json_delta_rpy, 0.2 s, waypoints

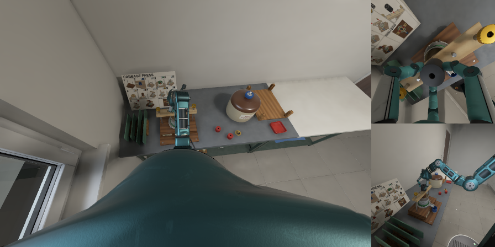R 604 -2 258, 22 2 -98, -91 -35 -21, 44, tips 0 -30 152, 26 15 152, -26 15 152. Base. Camera 98 -8 913, 49 -6 -87, -11 -99 0

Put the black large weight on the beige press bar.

{"arm": {"position": {"x": -0.9, "y": 0.1, "z": -3.1}, "grip": 0.20, "thumb": {"thumb_x": 0.0, "thumb_y": 22.8, "thumb_z": -9.3}, "index": {"index_x": -30.0, "index_y": -16.0, "index_z": -17.0}, "middle": {"middle_x": 30.0, "middle_y": -16.0, "middle_z": -17.0}}, "base": {"forward": 0.1, "left": 0.0, "turn_left": 0.0}}
